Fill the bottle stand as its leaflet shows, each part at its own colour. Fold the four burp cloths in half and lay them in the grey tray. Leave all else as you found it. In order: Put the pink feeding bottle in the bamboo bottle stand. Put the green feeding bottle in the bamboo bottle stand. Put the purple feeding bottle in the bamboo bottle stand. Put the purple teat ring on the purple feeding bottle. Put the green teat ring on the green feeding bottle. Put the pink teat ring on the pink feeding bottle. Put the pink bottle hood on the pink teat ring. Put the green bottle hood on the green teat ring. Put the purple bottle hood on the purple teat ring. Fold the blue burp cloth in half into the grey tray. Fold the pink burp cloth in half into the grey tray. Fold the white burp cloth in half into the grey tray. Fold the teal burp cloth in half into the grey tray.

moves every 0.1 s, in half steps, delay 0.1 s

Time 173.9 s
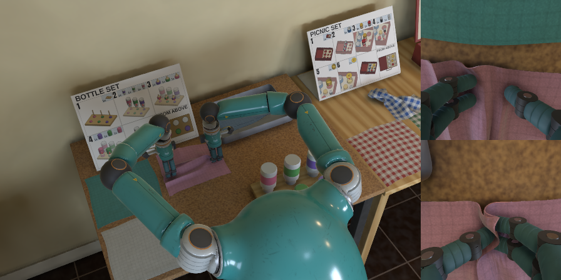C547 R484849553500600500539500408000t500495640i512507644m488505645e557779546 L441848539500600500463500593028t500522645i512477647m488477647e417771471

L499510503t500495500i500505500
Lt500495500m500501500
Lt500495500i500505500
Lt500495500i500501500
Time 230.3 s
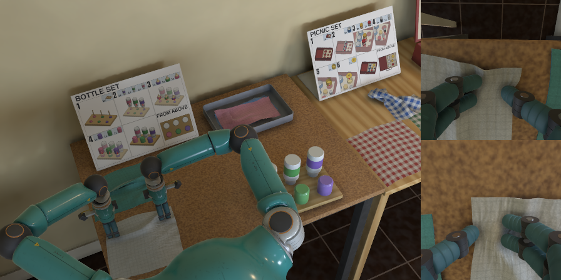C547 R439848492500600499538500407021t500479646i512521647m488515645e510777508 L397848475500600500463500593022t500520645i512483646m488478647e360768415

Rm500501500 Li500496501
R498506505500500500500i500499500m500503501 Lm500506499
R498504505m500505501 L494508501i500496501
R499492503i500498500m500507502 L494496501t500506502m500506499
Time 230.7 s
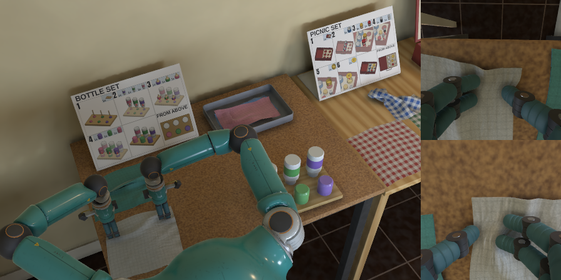C547 R439848492500600500538500407021t500479646i512521647m488513645e510777508 L397848475500600500463500593023t500520645i512481646m488478647e360768415

R500478500 L496482500t500506501m500505499
R503464492i500499500m500504501 L501466493i500499500m500499500
R507458483 L506458481t500498499i500502499m500497500
R511454474 L509456473t500496499
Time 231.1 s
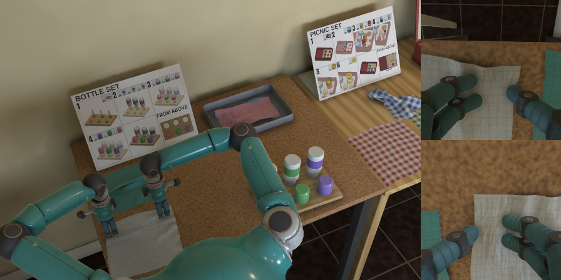C547 R439844492500600500538500407023t500478646i512520646m488519647e511775508 L397845475500600500462500593028t500526647i512478647m488483646e359766413

R512456471 L510456472t500496499
R512458471 L510456472i500501500e499474476
R513460473 L509460473e500476478
R512464476 L508464476
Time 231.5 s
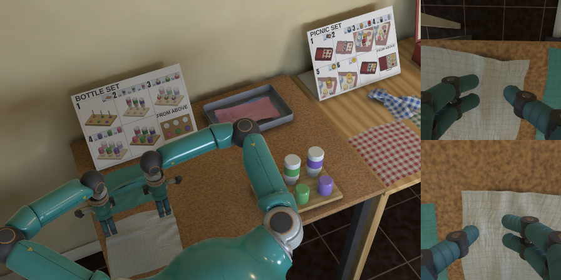C547 R441834486499600500538500407024t500478646i512520646m488520647e513769507 L399835469500600501462499593025t500522646i512479646m488481646e358761408

R508470480 L508470480
R507476483 L505476484
R504482487 L503480487
R503490492 L504490494
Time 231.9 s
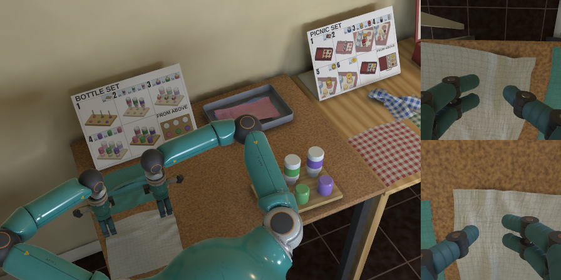C547 R443827481500600500538500407024t500478646i512520646m488520647e514765506 L400828464500600500462500593024t500522646i512480646m488480646e358758404

L502498499
hold
hold
R501508497t500496500i500505500m500505500 L501508497t500505500i500495500m500494500
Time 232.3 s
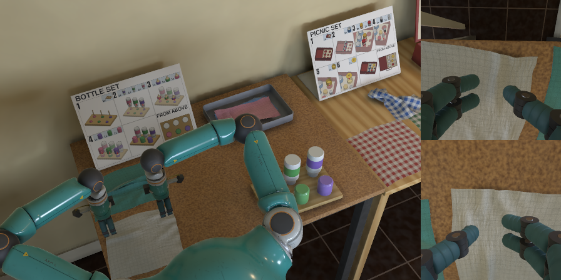C547 R444826480500600500538500407024t500478646i512520646m488520647e514764506 L401826463500600500462500593024t500522646i512480646m488480646e358758403

R502518490500502500500t500487500i500513500m500513500 L504518494500502500500t500513500i500486500m500486500
R502526486500504500500t500487500i500514500m500513500 L504526491500504500500
R502530486500504500500i500510500 L506530490500504500500m500491500
R502532483500504500500 L507534487500504500500
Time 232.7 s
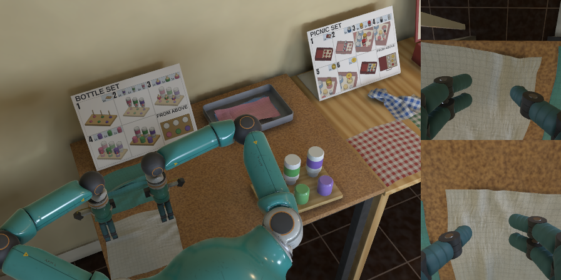C547 R444829478500600500536500407044t500469646i512529647m488529647e513766506 L401830462500600500464500593044t500532646i512470647m488470646e358759403

R503534480500506500500m500502500 L507536487500504500500
R502534481e490508498 L507534487500506500500t500501500
R502532483500504500500 L508532489
R503530485500504500500 L508532489500504500500
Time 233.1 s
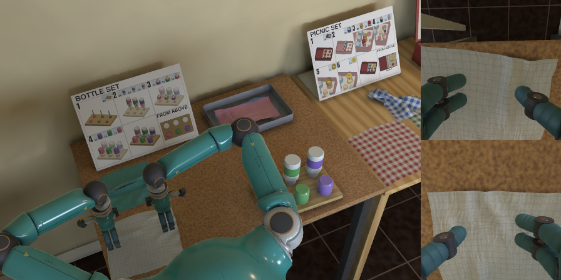C547 R444837474500600500533500406052t500465646i512534647m488534647e511768506 L403837459500600500467500594051t500535646i512466647m488466646e357762403

R502530486500504500500 L506532490500504500500
R502528490 L504528494e500506504
R502528495 L501524497e500504504
R501524497 L500522500e501504506
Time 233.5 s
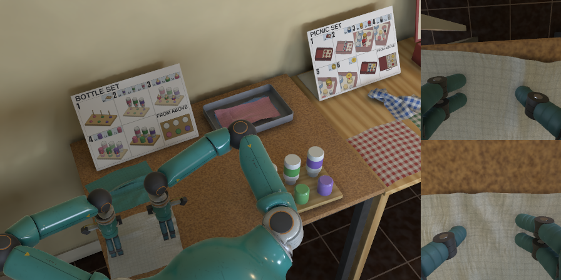C547 R445843472500600500531500405052t500465646i512534647m488534647e509771506 L404844457500600500469500595051t500535646i512466647m488466646e356764404

R500520500 L500520500e501506506
R499518503 L498518501e496510502
R500516500 L500514500e500508504
R500512500 L500510500
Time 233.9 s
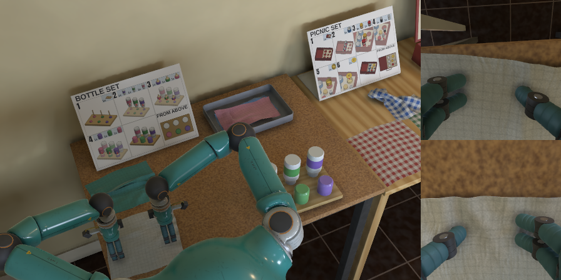C547 R445848471500600500531500405052t500465646i512534647m488534647e509774507 L404848457500600500469500595052t500535646i512466647m488466646e356765406

R500512500 L500512500
hold
Rm500502501
Lm500499501
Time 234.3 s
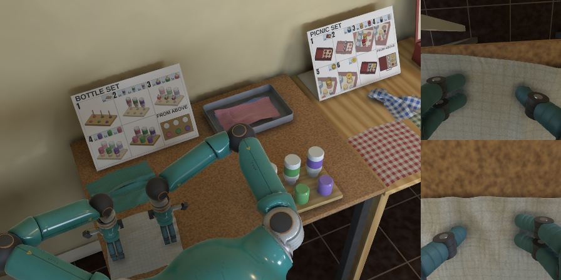C547 R445849471500600499531499405051t500465646i512533646m488533646e509775507 L404848457500600500470500595052t500535645i512466646m488466646e357765406

Ri500502501 Li500501501
Rt500505500i500497501m500497501 Lt500496500i500504501m500503501
Ri500496501m500496501 Lt500495500m500504501
Rt500506500 Li500505500m500505500
Rt500506499i500495500m500495500 Lt500495500i500505500m500505500
R499512503t500506500i500495500m500495500 Lt500499500
Rt500506500i500495500 Lt500494499
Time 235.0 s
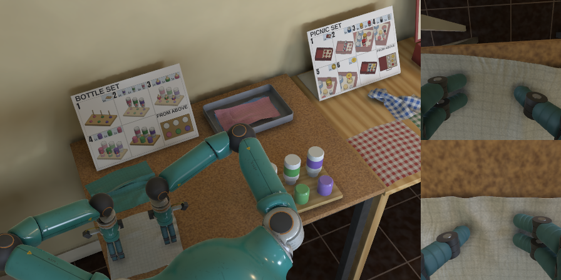C547 R445848471500600499531499405044t500470646i512531647m488531647e509775507 L404848457500600500470500595049t500534646i512466646m488467646e357765406

Rt500505500i500495500 L499514503t500480494i500514497m500514497
Rt500506500i500499500m500495500 Lt500468489i500524494m500524494
Rt500506499m500499500 Lt500469487i500528492m500528492
Rt500506499 L496510506t500479490i500523493m500528492
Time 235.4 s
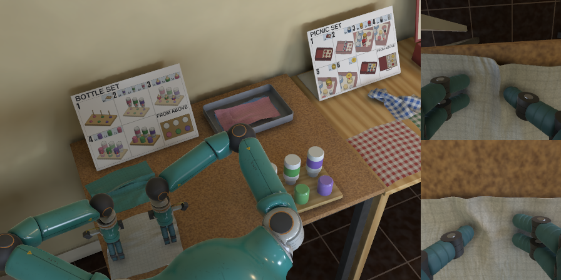C547 R445848471500600499531499405040t500474646i512531647m488531647e509775507 L404849457500600499470501595025t500516641i512475645m488472645e357766406

Rt500507499i500499500 Lt500487495i500516495m500521494
Ri500499500m500499500 Lt500492499i500511498m500514497
Rt500505500m500500501 Lt500492499i500511498
Rt500505500 Lt500490496i500512496m500511496
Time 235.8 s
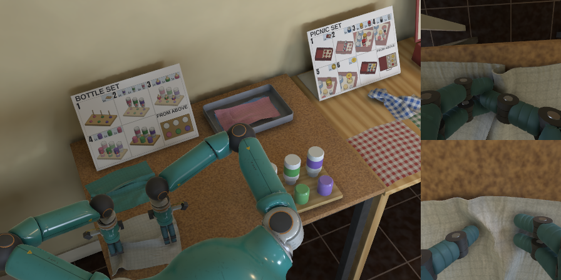C547 R445849471500600499531499405036t500479645i512532646m488532646e509775507 L404850457500600500469500595000t500498635i512495640m488496640e356766406

Rt500505500i500500501 Lt500488495i500514495m500513495
Rt500506500 Lt500487494i500515494m500515494
Rt500506500 Lt500487492i500516493
Rt500506500 Lt500486491i500516492m500516492
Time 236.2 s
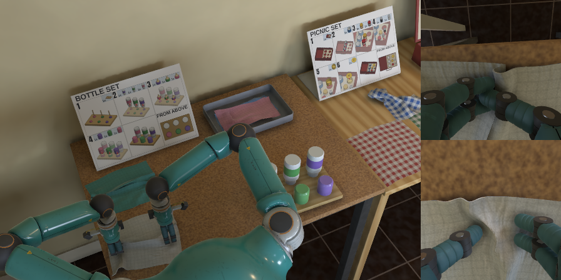C547 R445848471500600499531499405032t500483646i512533647m488532647e509775507 L404849457500600500469500595000t500497637i512496642m488497642e356766406

Rt500507499 Lt500486491i500517492
Rt500507499i500499500m500499500 Lt500509508i500497504m500497504
Rt500507499 Li500492504
Rt500506500 Lt500507506m500498503
